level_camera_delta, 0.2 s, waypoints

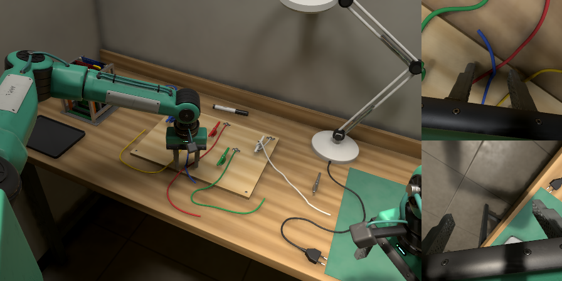R 299 513 282, 0 100 -1, -31 0 95, 110. L -30 742 776, 1 100 3, -100 1 -2, 46. Camera 1581, 4 64 77, 100 -6 0

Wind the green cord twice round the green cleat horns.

R500500500 L511459492500508500500
